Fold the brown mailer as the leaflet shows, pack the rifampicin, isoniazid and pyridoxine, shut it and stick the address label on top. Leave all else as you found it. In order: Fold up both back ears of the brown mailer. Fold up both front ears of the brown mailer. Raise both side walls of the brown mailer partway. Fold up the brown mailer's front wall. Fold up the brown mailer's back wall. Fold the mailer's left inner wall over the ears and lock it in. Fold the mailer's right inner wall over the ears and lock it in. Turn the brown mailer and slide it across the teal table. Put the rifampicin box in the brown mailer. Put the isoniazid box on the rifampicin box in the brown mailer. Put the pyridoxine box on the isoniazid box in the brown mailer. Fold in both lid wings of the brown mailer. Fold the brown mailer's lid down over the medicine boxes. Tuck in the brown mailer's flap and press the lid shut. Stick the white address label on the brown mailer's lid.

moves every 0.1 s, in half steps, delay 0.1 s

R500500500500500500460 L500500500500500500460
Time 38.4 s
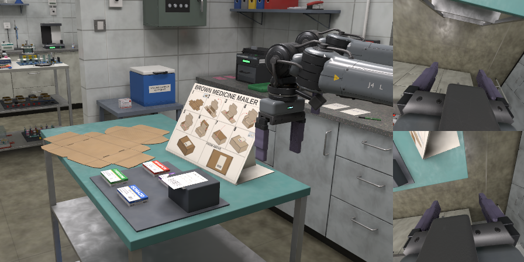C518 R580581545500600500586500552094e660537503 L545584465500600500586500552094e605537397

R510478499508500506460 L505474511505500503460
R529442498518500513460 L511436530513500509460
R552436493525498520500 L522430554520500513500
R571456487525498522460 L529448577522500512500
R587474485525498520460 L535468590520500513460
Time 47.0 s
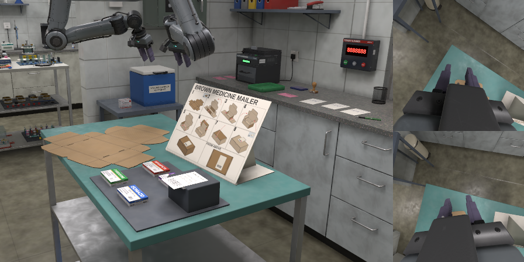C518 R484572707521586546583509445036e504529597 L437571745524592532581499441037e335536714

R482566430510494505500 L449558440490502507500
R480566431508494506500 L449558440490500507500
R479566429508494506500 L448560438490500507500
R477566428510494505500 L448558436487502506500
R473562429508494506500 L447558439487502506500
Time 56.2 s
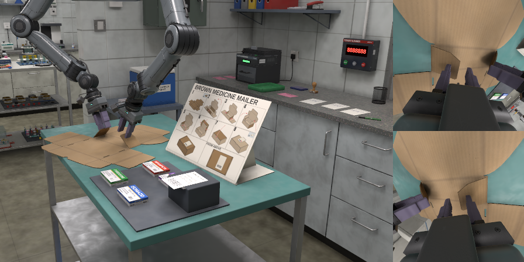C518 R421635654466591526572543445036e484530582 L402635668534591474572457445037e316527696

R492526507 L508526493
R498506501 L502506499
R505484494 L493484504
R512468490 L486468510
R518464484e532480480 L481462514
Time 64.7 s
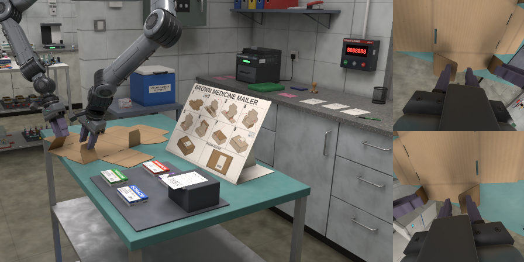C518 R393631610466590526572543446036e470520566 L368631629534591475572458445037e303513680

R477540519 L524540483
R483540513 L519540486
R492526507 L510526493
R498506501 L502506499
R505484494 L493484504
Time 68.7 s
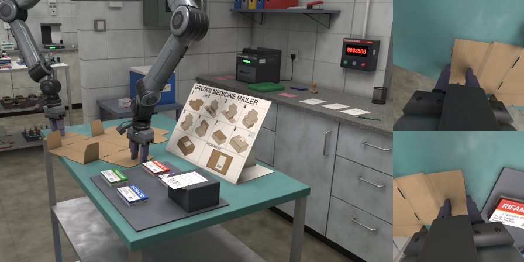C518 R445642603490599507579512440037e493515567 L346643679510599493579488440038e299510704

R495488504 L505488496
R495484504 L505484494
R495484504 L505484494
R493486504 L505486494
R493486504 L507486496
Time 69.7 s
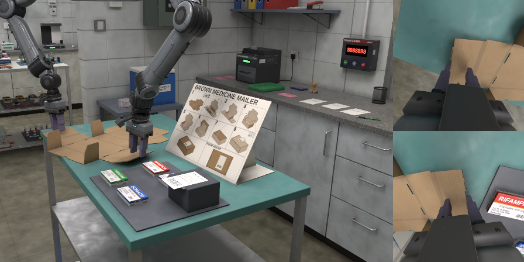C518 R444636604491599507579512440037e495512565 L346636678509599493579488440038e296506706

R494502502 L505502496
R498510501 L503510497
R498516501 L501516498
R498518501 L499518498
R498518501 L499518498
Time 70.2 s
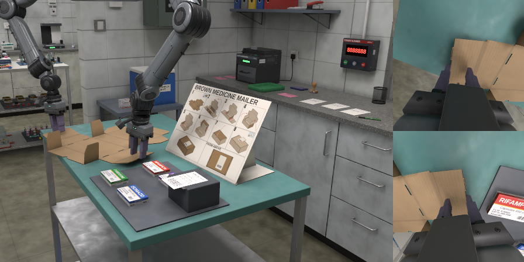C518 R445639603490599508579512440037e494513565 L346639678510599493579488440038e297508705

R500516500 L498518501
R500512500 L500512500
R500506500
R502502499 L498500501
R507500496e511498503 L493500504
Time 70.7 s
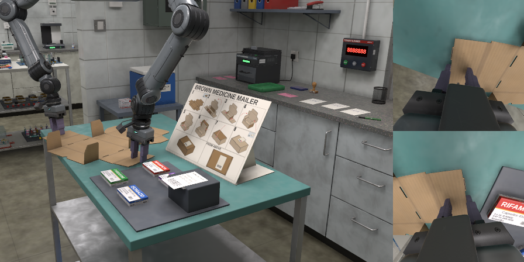C518 R445641603490599508579513440036e493514566 L345641679510599492579487440037e298509704

R508502493 L492502507
R507506496 L495506506
R501506498 L498508501
hold
hold
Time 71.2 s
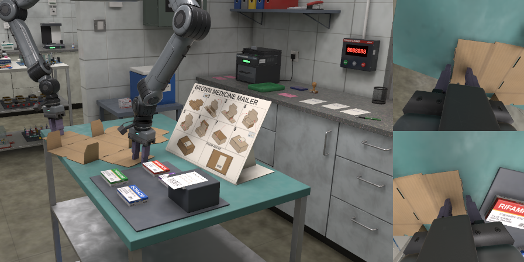C518 R446642602490599508579513440036e494514567 L344643679510599492579487440037e298510704

hold
R495500504 L505500496
R490500507 L510500493
R492498507507500508500 L507496496493500490500
R499494502514500521500 L502492499484500480500
R498490501520500525500 L502490499481500477500
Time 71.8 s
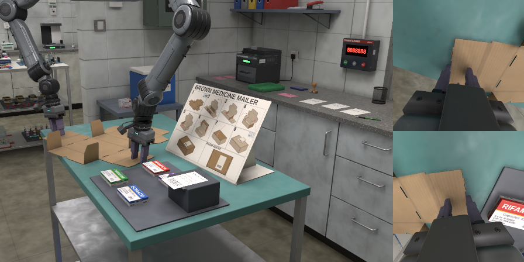C518 R445642603480597515577525442036e496513567 L345641679520597485577475441037e298508707

R498488501520500525500 L502488499480500475500
R496486499517500522500 L501486498483500478500
R497486503514500519500 L503486497486500481500
R493488506508500512500 L508490493
R487488512 L514490490497500497500
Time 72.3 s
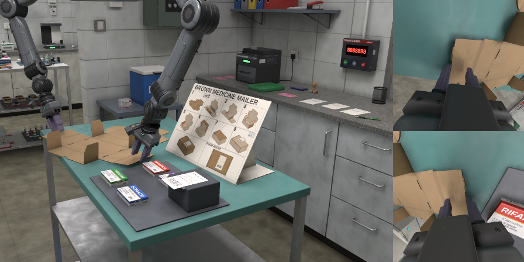C518 R445638603465590526572543446038e501509566 L346638679534591474572457445039e297505712

R482474516500500500500 L518472484
R477456519500500500500 L523456481499500498500
R476450517 L522450483500500500500e488474516
R481450514499500498500 L521450486e489474518
R478452517 L522452483e491478511
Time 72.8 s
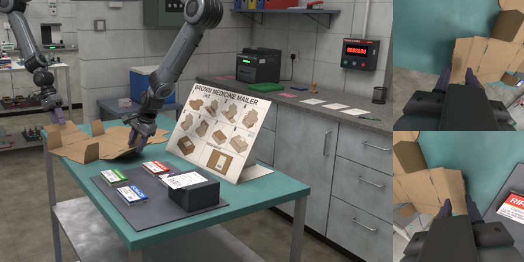C518 R440628606466591526572542445036e504505564 L350628675534590474572457445037e294499715

R474454518 L525454480502500499500
R471456523 L529458479
R469460524 L531460478
R467464524 L533464476
R466468527 L534466473
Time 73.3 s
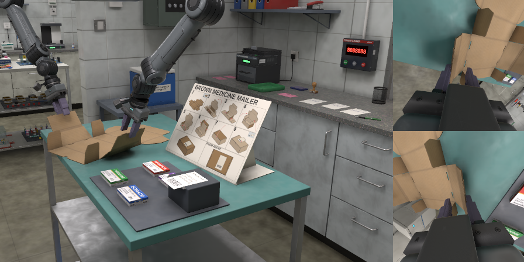C518 R432615613467591525572542445036e504502562 L359615668534591475572458445037e292496715

R464470527 L537470470
R460474528 L539474470
R459478531e480520502 L541480469
R458484533 L543484469
R458490533 L545488468
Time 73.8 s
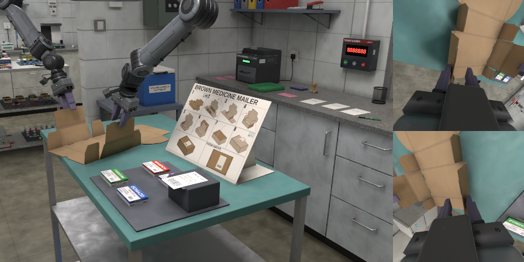C518 R421609622467591525572542445036e498507562 L370609660534591475572458445037e292499709

R455492532 L544492466
R455498532 L544498466
R456502534 L544502466
R458506533 L542506467
R461508530 L539510470
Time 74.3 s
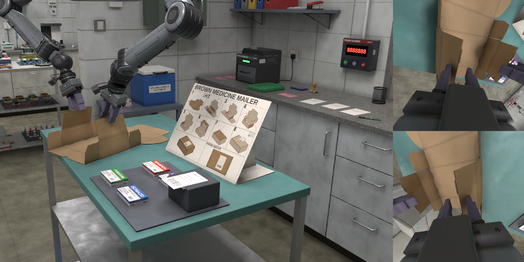C518 R410609630467591525572542445036e486515564 L381609652534591475572458445037e296507698

R475506520 L524508483
L509502495
hold
hold
hold
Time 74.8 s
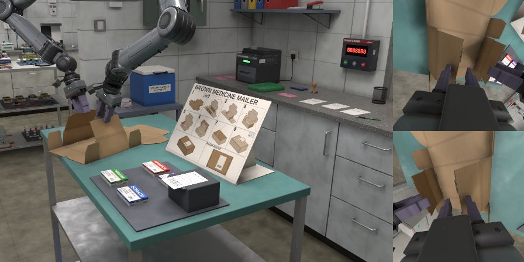C518 R406610632466591525572542445036e483517565 L384610649534591475572458445037e298509695

hold
R502502499
hold
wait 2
R522494483 L480494516
R545490468 L460488533
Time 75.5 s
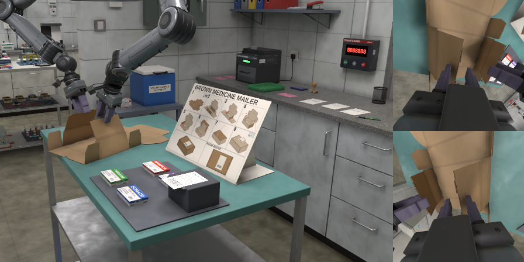C518 R409609631467591525572542445036e485516564 L382609651534591475572458445037e297508696

R553492461 L451490539
R551496460 L451498537
R551502460 L451504537
R551508460e548468501 L451510539
R549510463499500498500e542472502 L452510537501502504500
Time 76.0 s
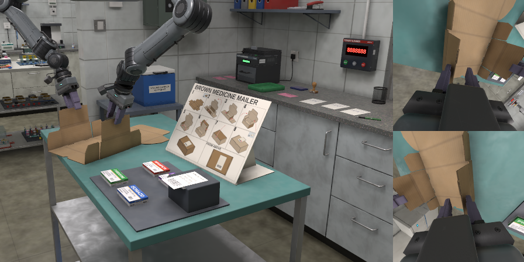C518 R423609620466591526572542445036e499505562 L369609661534591475572458445037e292498709

R544504466496500495500 L458502533504502505500
R531484476490500488500 L471482521510500512500
R514466485486498481540 L484466511516502518540
R496476485491486482540 L505476494515516514540
R480496483497470488540 L521496479510530507540
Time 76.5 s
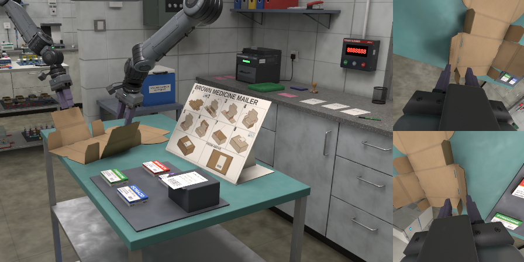C518 R430605614475595518577531444036e501501560 L362605666524595481574470440037e290494711

R477506486499464490540 L533506476509536502540e517540472
R477506484502464491531 L532508474507536502538
R475506485502464493500 L531508476509536502500
R477506484500462492500 L532506474508536500500
R475506485500462492500 L530506475506536500500
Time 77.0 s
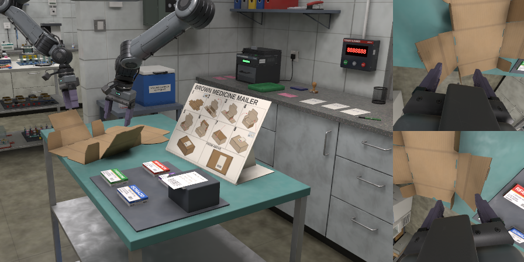C518 R424607609479597511594523474083e495506560 L370607660516597483550477416089e295505702

R475506485502464493500 L527508478507538502500
R476506482502464491500 L529512477509538502500
R477506484500464492500 L529514477509536502500
R475510486500464492500 L525514480507536502500
R478512490502464491500 L525518480506536500500
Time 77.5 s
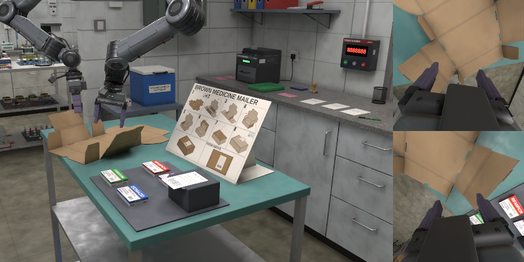C518 R416609605484599504598515511083e487511561 L379610653508599486514485402093e304516695

R476512490502462493500e475526516 L525520480508536500500
R476514490500462494500 L525522480509538502500
R478516490500464492500 L526524482509538502500
R477516492502464491500 L522524483507536502500
R477516492502464491500 L520526484507536502500
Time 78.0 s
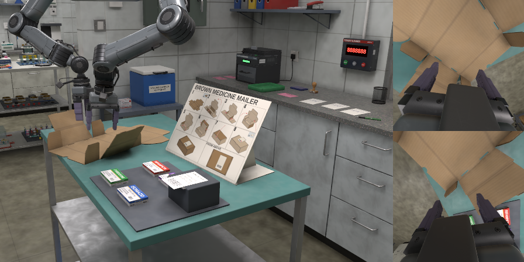C518 R410613602491600501589508545083e479518565 L386616647503600491479492402093e316527692

R477518494500464492500 L522528483508536500500
R477520494500462494500 L522528483508536500500
R477520494500462494500 L522528483507536502500
R479518494500464492500 L524528483507536502500
R480522495502468491500 L520530484507534502500
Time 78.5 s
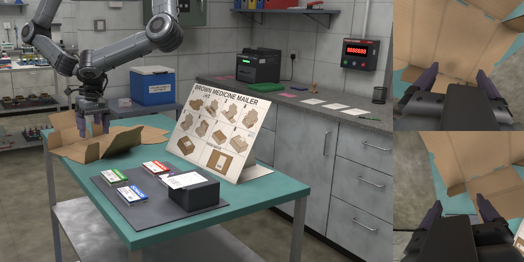C518 R403618600498600499568502574083e471524570 L392624643500600498447499415093e330536691

R486540496501480496500 L512542490504522501500
R495560497 L503556497
R501570502 L500562500
R500564500 L498558501
R500538500e496510514 L499536498
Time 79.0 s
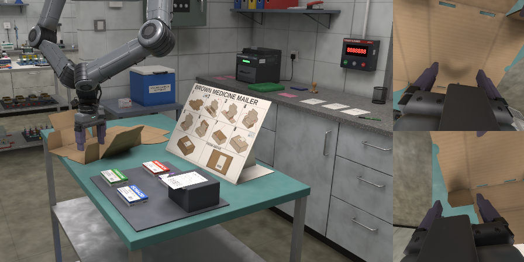C518 R402633600500600500561500579083e465528575 L393639641500600500439500421093e335537686

hold
R500500500
hold
hold
hold
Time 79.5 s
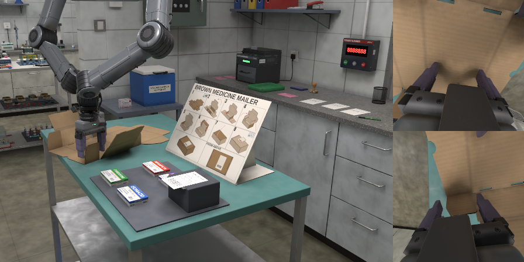C518 R402635600500600500561500579083e466529576 L393640641500600500439500421093e335537686

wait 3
L501508504
L502518506
L501518504
R501500502 L502514499
R507500510 L500516500
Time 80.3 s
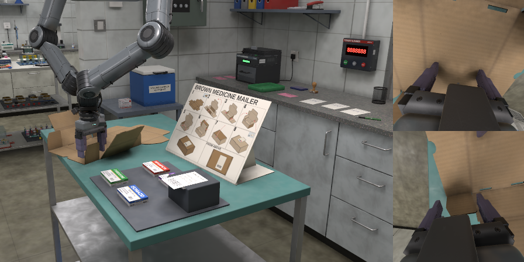C518 R402635600500600500561500579083e466529576 L394643642500600500439500421093e336537685

R516498520 L500520500
R519494522 L500522500
R518488518
R520484519
R521482523
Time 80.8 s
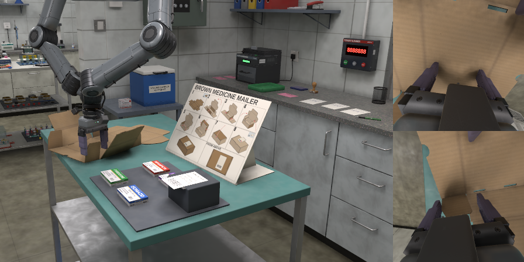C518 R404633604499600499561502579085e469528576 L394643642500600500439500421093e336537685

R524482526
R527484528
R528486531
R528488531
R530492531
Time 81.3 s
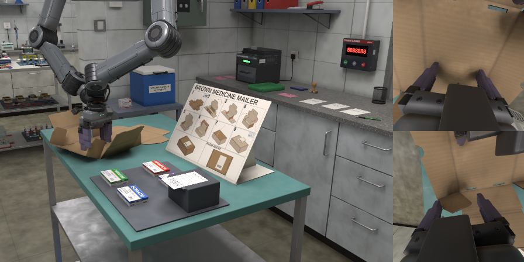C518 R408627609498600498561503580085e473528576 L394643642500600500439500421093e336537685

R530496533
R529498533
R529502533
R528506531
R528508531505500496500
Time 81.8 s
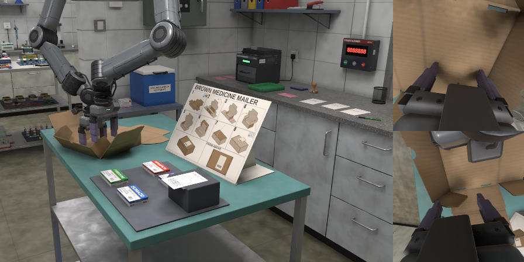C518 R413624616498600498561503579084e477528577 L394643642500600500439500421093e336537685

R526512532
R525514530
R522516527
R521518521
R514514513
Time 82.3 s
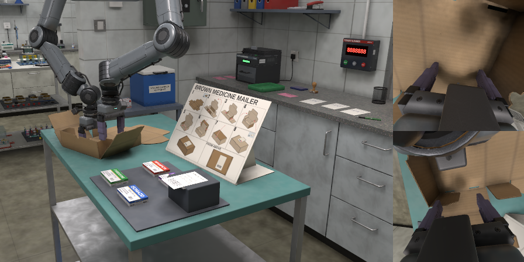C518 R418626623499600498560502580083e479529578 L394643642500600500439500421093e336537685

hold
R504508501
hold
L500516500
L500488500
L499454498
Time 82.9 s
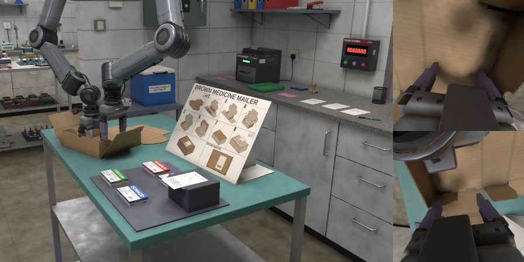C518 R418626624498600499560502580083e479529578 L394640642500600500439500421093e336537686

L496426495
L493422490
L487426483
L480436475e511504516
L470470463e508502498
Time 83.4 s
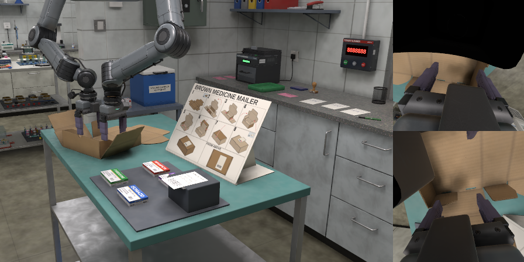C518 R418626624499600499561502580084e479529578 L390621637500600500439500421093e334537691

L466508456
L479544473
L502568499
L511578516
L511572516
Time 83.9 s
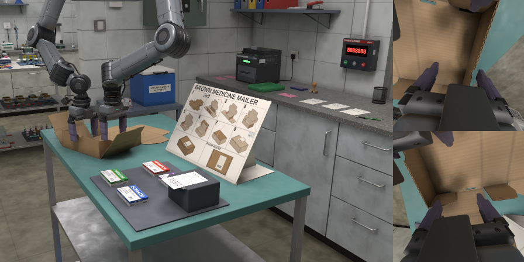C518 R418626624499600499561502580083e479529578 L388637634500600501439500421093e334537685

L508550512
L504528507
L501516502
L501516502
L502516499
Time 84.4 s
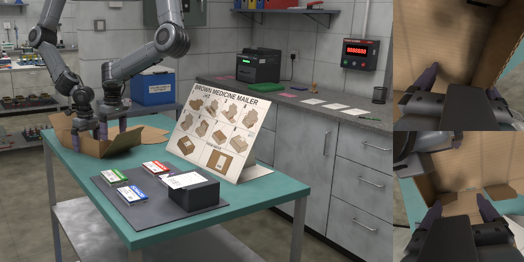C518 R418626624499600499561502580083e479529578 L388643636500600500439500421093e336537684

L502520499
L502520501
hold
hold
R507476502
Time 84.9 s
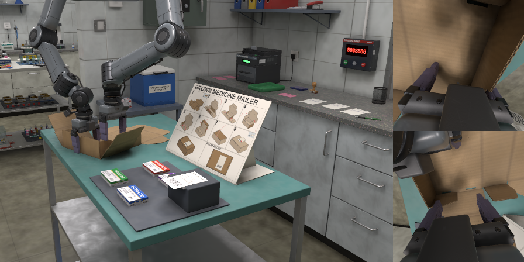C518 R418626624499600499560502580084e479529578 L388643636502600502439503420093e337537683

R512446507
R526452524
R543476546
R551492560
R550498563
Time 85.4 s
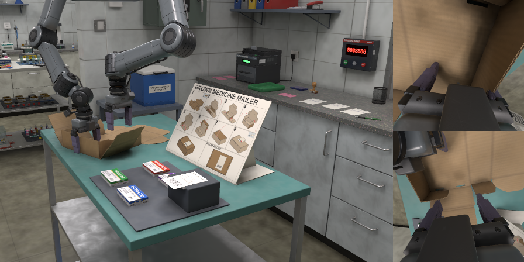C518 R426618633500600500561500579083e485529580 L388643636502600502439503420093e337537683

R551502560
R548508557
R532534539
R516560518
R505574503
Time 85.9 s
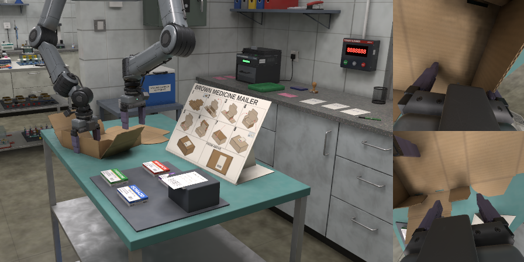C518 R436627645500600500561500580083e481530580 L388643636502600502439503420093e337537683

R501572496
R494542485
R488510481
R487492479
R487484477
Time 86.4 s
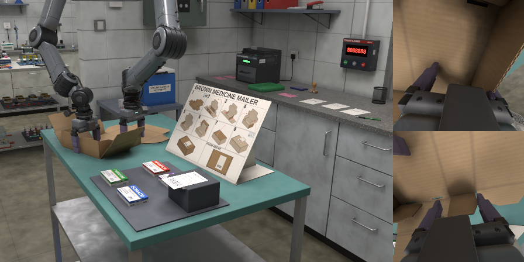C518 R433634643500600501561499579085e477531581 L388643636502600502439503420093e337537683

R484480473
R481480472
R481482472
R480484468
R478484467
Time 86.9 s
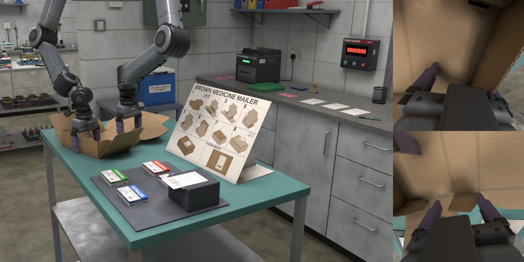C518 R431629639501600502561498579086e479530579 L388643635502600502439503421093e337537683

R477486465
R475490466
R475492464
R475494464
R475498466
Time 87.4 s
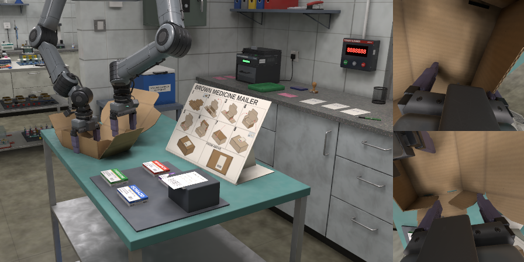C518 R426625633501600502561497579085e479529578 L388643635502600502439503421093e337537683

R476504467
R476506467
R476510467
R477514471
R480518475
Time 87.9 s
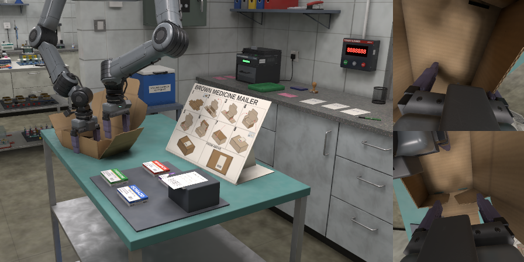C518 R420625626501600502561498579083e477528577 L388643635502600502439503421093e337537683

R484518480495500504488
R492514488
R495514491
hold
hold
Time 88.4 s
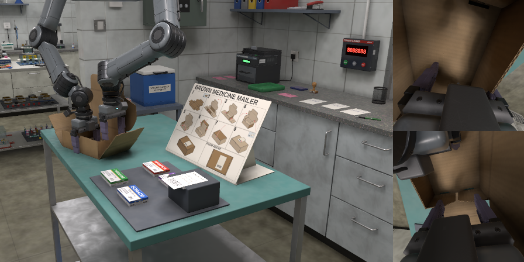C518 R418626624500600500561500579071e475528576 L388643635502600502439503421093e337537683

hold
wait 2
L503486503
L503452503
L500426500
L498420501
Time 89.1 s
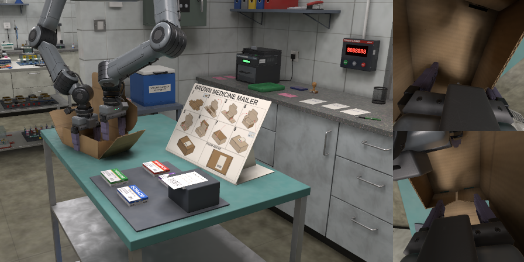C518 R419626623500600500562500579071e475528576 L389634636501600501439501421093e334537686

L498422499
L496426499498498501472
L483444513500484500500
L470464532501470502500e476492526
L461474538501464502500
